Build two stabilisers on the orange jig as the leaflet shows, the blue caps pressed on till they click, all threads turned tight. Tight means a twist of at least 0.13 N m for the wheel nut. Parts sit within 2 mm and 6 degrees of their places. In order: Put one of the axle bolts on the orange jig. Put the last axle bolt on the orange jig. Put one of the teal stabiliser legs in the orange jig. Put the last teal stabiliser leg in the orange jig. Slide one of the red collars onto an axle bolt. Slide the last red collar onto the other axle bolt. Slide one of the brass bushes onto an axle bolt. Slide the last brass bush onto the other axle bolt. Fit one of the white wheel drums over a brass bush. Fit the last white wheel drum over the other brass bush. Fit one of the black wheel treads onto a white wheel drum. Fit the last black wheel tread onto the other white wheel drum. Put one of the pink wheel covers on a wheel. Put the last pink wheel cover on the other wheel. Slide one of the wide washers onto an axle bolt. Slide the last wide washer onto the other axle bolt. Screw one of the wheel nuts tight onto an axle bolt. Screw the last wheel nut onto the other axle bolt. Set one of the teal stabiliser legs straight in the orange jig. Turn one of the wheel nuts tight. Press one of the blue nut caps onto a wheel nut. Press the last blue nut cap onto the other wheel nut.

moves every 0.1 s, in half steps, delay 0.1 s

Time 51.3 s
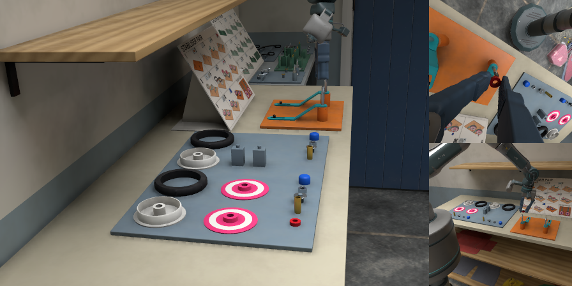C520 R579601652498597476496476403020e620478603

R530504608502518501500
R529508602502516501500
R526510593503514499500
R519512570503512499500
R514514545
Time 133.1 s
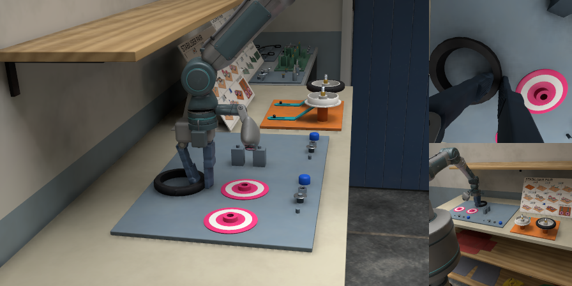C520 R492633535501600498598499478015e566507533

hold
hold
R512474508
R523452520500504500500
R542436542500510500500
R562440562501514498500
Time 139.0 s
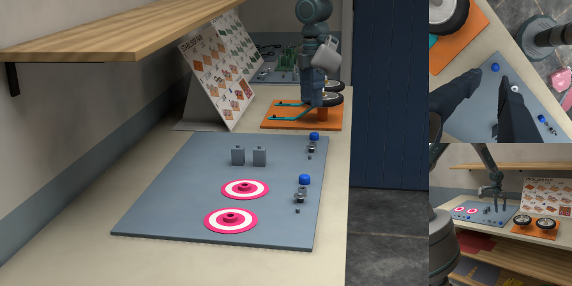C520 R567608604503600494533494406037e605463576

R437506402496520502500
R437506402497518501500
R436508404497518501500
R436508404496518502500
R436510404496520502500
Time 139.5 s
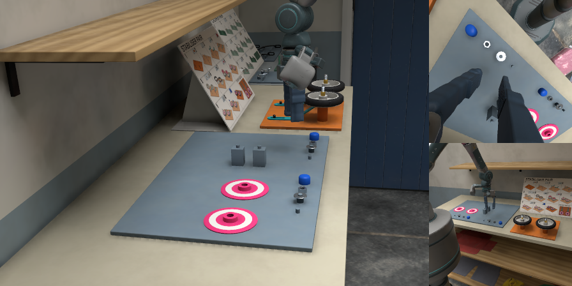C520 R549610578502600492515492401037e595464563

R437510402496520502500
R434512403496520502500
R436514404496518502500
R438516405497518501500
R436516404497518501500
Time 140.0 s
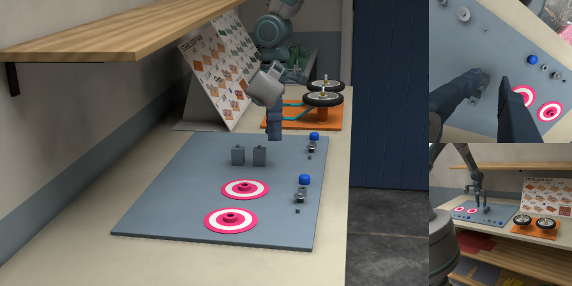C520 R534614556500600490500490400037e585470549

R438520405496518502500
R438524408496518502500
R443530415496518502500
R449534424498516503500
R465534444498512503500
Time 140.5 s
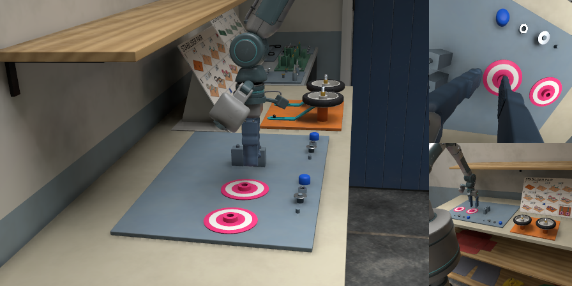C520 R517621531499599488482488402037e577479536

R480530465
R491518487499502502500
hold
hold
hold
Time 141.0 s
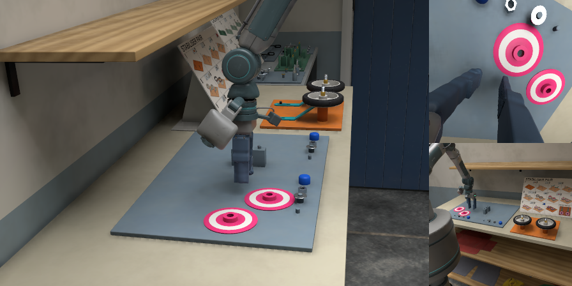C520 R513627525497599488479488403037e573486531

hold
hold
R517492480
R537488462
R552488441
R560496436
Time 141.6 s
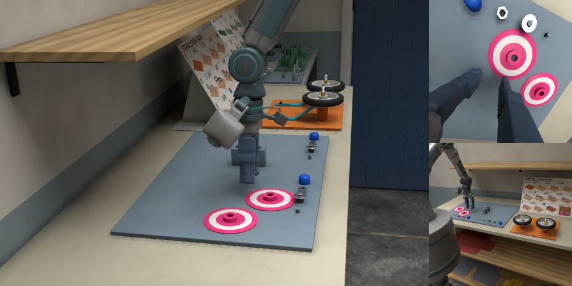C520 R517625521497599488479488403037e574483529

R550502444
R537506462
R517504480
hold
hold
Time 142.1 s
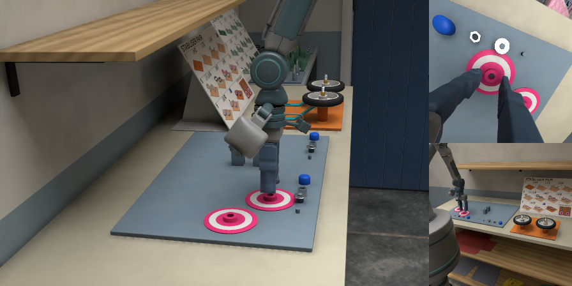C520 R526626511497599488479488403037e576479522

hold
R502514501
R503528502
R505530503
R505518503
R503506502
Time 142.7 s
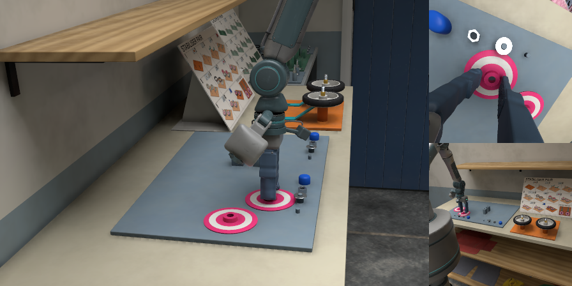C520 R526631511497599488479488403037e574483522

R503502502
hold
R502498501500500500463
hold
hold
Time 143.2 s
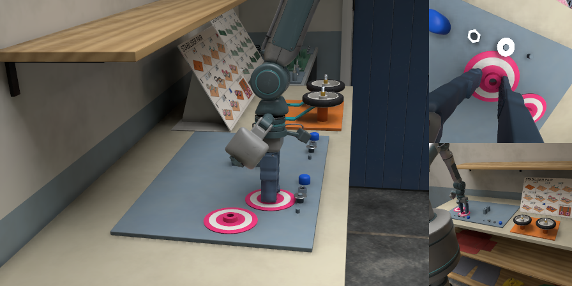C520 R527632512497599488479488403035e574484522

R503498499
hold
hold
hold
R503478502
R506458509
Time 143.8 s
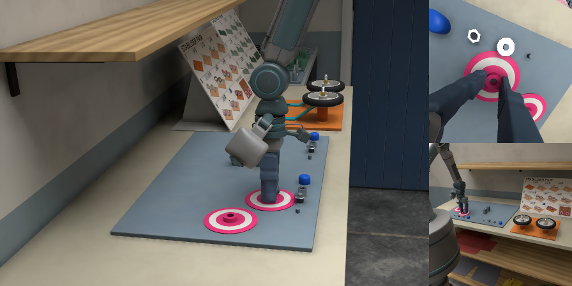C520 R527632512497599488479488403028e574484522

R516446539
R527452572
R536458599
R541464610
R544468612
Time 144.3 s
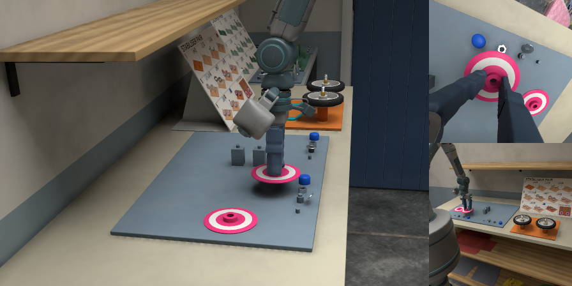C520 R532621526497599487479487403028e579474531

R544470612
R543470614
R543472614
R543474614
R544476612
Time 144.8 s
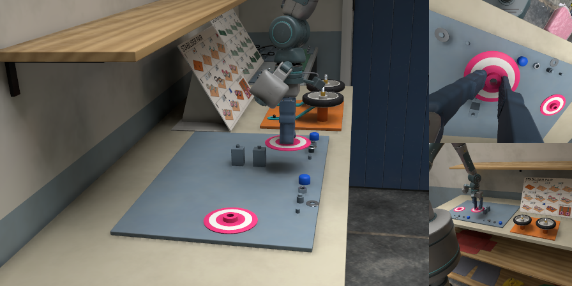C520 R541615552496599487479487403028e587466549

R543476614
R543478614
R543478614
R543478614
R543478614500502500500
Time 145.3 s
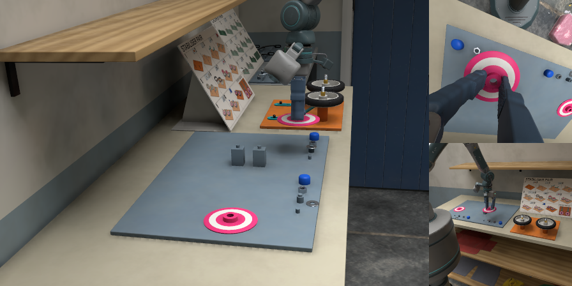C520 R552609584496599487479486403028e597463566

R543478614
R543480614
R543480614
R543482614
R543482614
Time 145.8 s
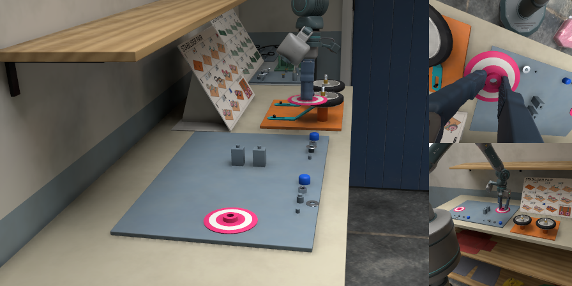C520 R562604613496599486478485404028e607464581

R543484614
R543484614
R544486612
R544488612
R543488614
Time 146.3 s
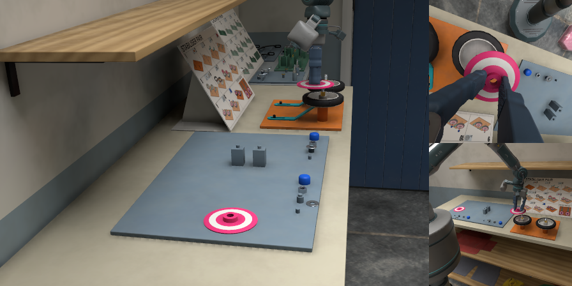C520 R572601641496599486478485404028e615470594

R543490614
R545492615
R544496612
R542502608
R538508596
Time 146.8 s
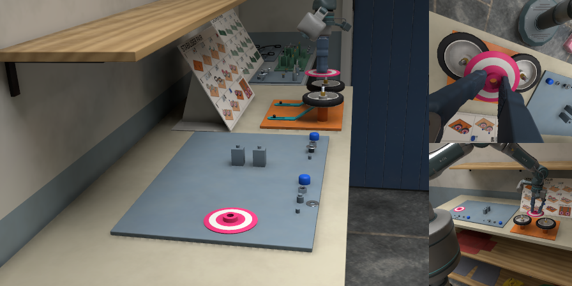C520 R582600670496599486478485404028e622482607

R530516572
R520520546
R510514521
hold
hold
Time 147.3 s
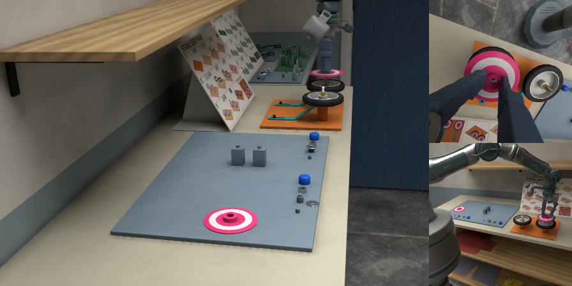C520 R587604685496599486478486403028e626496616

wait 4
R502496497
hold
R502496497
R502498497
hold
hold
hold
R502498497
R502504497
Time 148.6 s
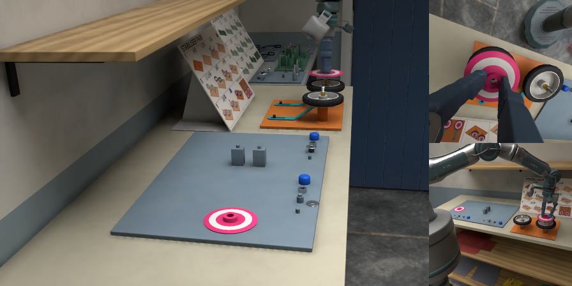C520 R587604684496599486478486403028e626496616

R502508497
R504514498
R504518498
R502518497
R501512498
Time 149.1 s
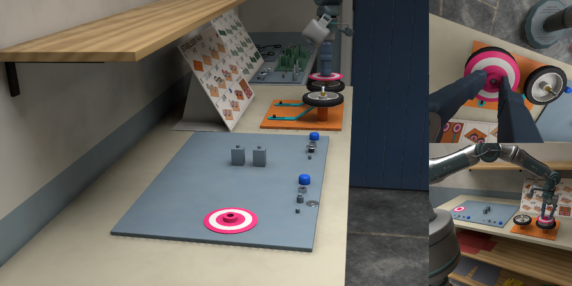C520 R587607684496599486478486403028e625498616

R502504497
R504500493
R507496497
R506496502
R502498504
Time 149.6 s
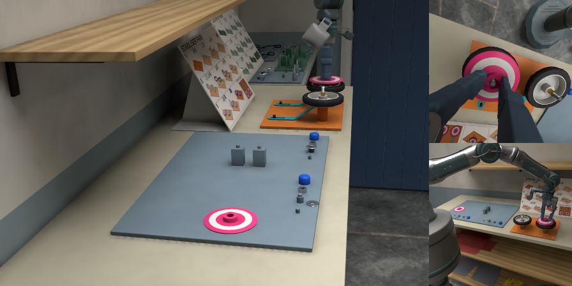C520 R587610684496599487478486403028e625499616

R497498501
R498498496
R500496493
R503498495
R504500498
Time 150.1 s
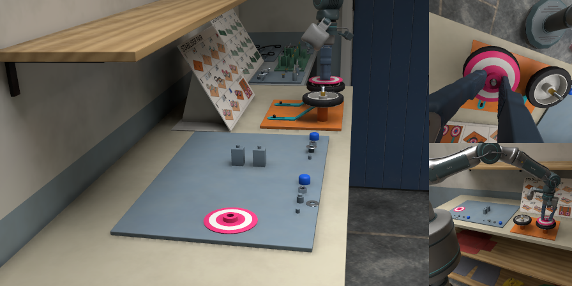C520 R587610684496599486478486403028e625500617

R504502500
hold
hold
hold
R502502497
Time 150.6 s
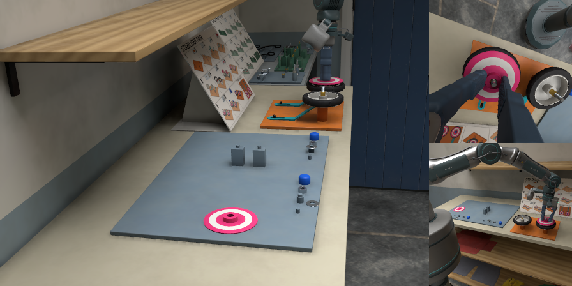C520 R587611684496599486478486403028e625500617

R502510497498500499500
hold
R502502497500498500510
R502496497502498501506
hold
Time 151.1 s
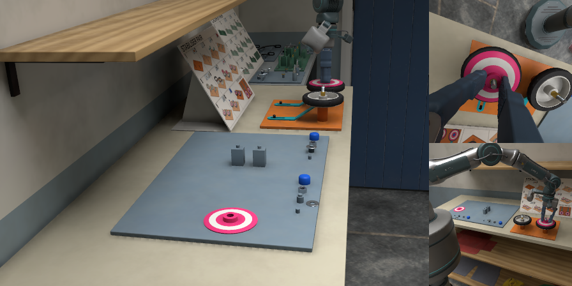C520 R587612684496599486479485403028e625502617

R502496497
R502498497
hold
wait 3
R502484497
R500468493
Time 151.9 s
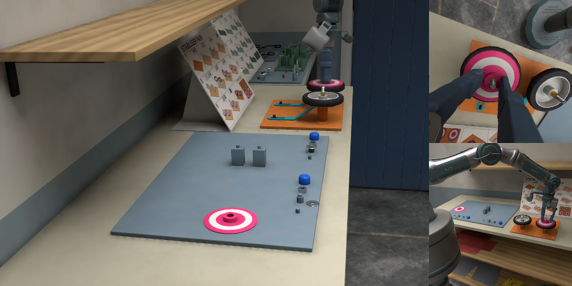C520 R587612684496599486479486403034e625501617

R491450473
R480446446500500500503
R466458416
R458478399
R455492390
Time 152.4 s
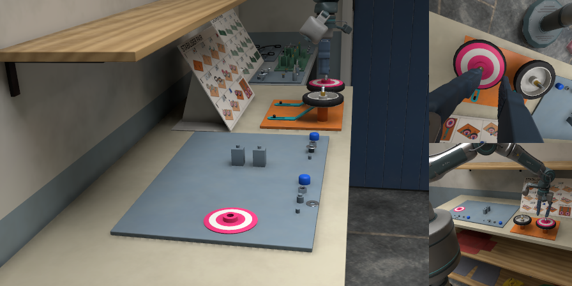C520 R584604677496599486479486403037e623488611

R455496390
R454498387
R454500387
R454502387
R455504390
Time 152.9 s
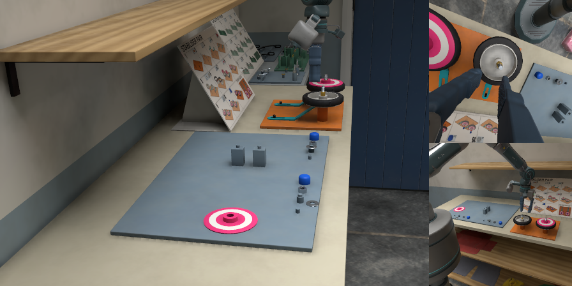C520 R573602650497599487479486403037e616474598

R455506390
R455506390
R456508388
R455508390
R456508388
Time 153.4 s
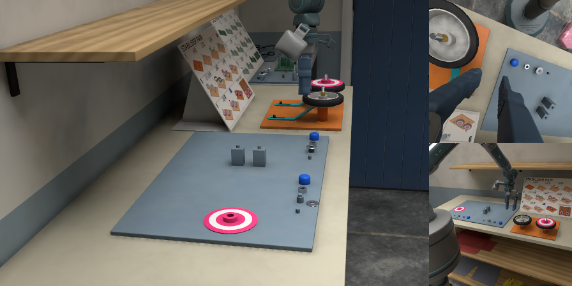C520 R560605620497599487479486403037e607468585

R456508388
R455508390
R455510390
R453510389
R455510390
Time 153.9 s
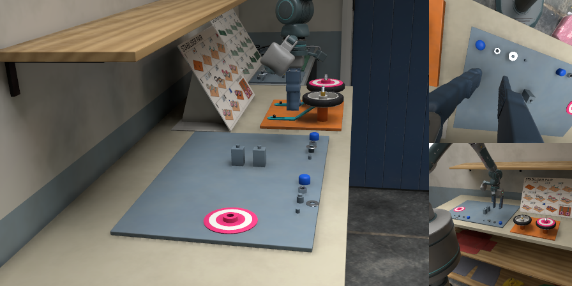C520 R549608592497599487479487403037e598466571

R455512390
R455512390
R456512388
R455512390
R455514390
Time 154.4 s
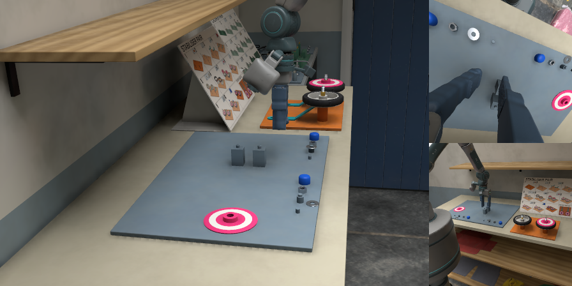C520 R537611565497599487479487403037e589467555

R455514390
R455512390
R455514390
R455514390501500503500
R455516390
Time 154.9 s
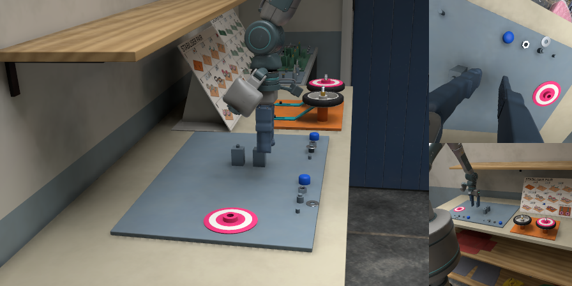C520 R525615537498599487479487403037e581472539

R455516390
R454516391
R454518391
R455520392
R456520398
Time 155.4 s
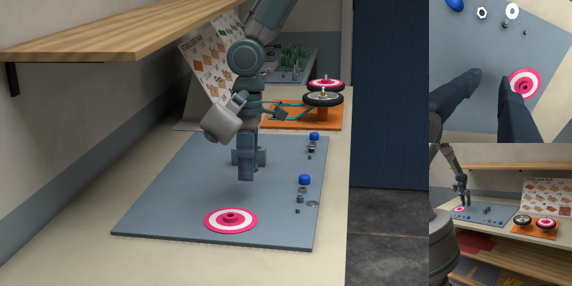C520 R514620510497599488479488403037e575481522

R462520408
R470520428
R481516452
R491508477
R497500493
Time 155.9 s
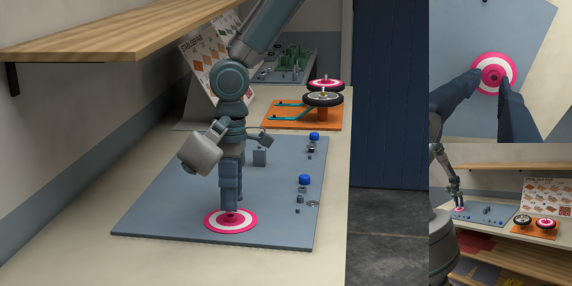C520 R505626489497599488479488403037e572492510

R502498501500500500500
hold
hold
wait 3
R502498504
hold
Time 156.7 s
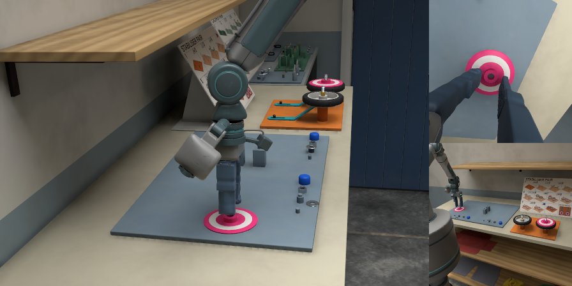C520 R504627488497599488479488403037e571493509

hold
hold
R503512499
R502526501
R503530502
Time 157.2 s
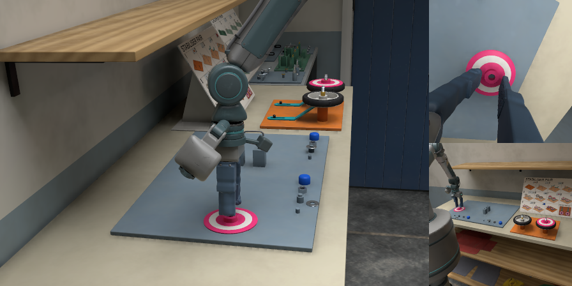C520 R504628489497599488479488403037e571494510

R501518506
R504506505
hold
hold
hold
R502498501500500500463
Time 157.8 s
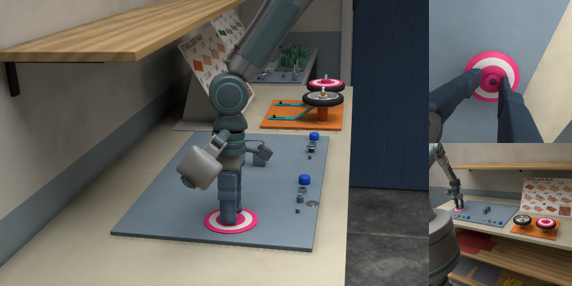C520 R505632489497599488479488403037e570497510

hold
hold
hold
hold
hold
R509480515
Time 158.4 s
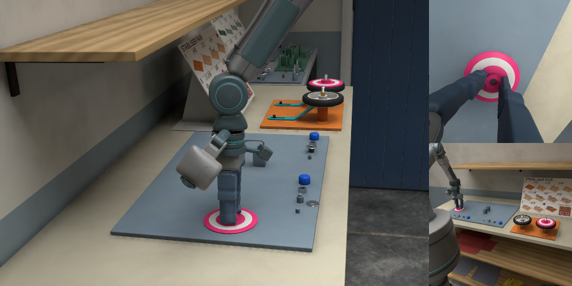C520 R504632490497599488479488403028e570497510

R519462534
R533452564
R545456589
R551462605
R552466607
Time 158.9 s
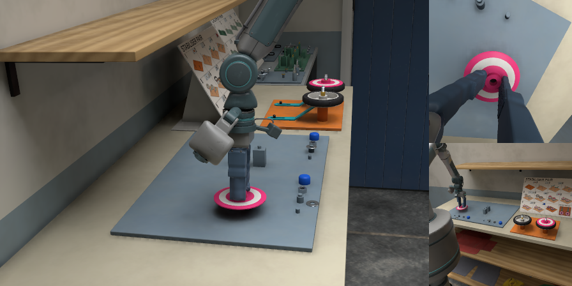C520 R511624503496599488479487403028e573487516

R555470607
R553472606
R555474607
R555474607
R555476607
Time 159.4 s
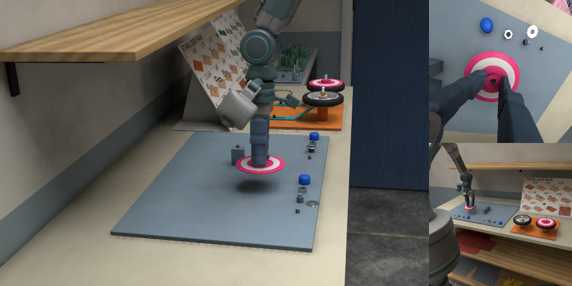C520 R524617530497599487479487403028e579475533

R553476606500500500500
R552476607
R554476609
R555478607
R556480605
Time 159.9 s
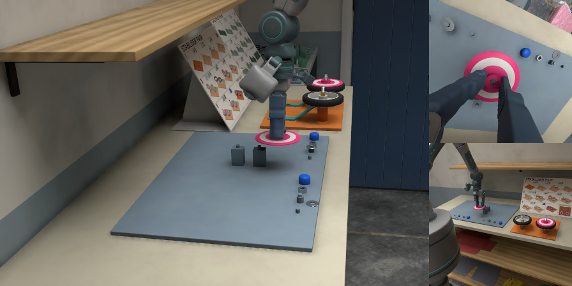C520 R536612557496599487479486403028e587467550

R553480606
R553480606
R555480607
R555480607
R555480607
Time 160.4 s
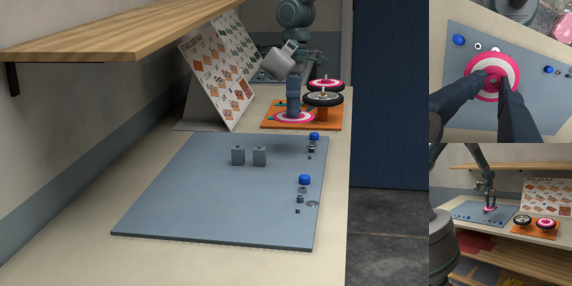C520 R549607584496599486479486403028e597463565

R553482606
R552484607
R553486606
R555486607
R555486607
